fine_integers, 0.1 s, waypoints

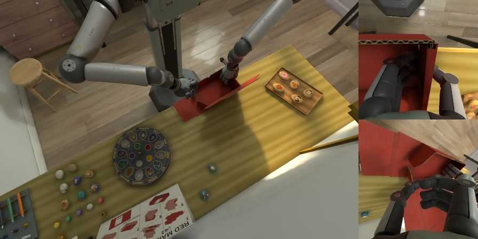R 426 -104 125, 13 53 -84, -52 75 40, 0, tips 0 0 145, 23 11 108, 0 11 108, -23 11 109. L 414 166 19, 0 7 -100, 2 100 7, 4, tips 0 18 145, 23 -5 145, 0 -3 145, -23 -2 145. Base. Camera 804 -358 976, -31 13 -94, 49 87 -4
42637,-10383,12539,-7095,26812,7270,0,0,-48,14511,2303,1096,10832,0,1138,10824,-2303,1052,10864,41387,16579,1878,-315,-31378,-1105,371,0,1819,14470,2303,-508,14475,0,-322,14489,-2303,-180,14489,0,0,0

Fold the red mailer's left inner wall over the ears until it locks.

42531,-10406,12595,-7099,26796,7268,0,0,-7,14491,2303,1086,10864,0,1208,10887,-2303,1081,10938,40929,16692,1778,-551,-31385,-1104,0,0,-344,13511,2303,188,14181,0,578,14125,-2303,536,14153,-5,7,4
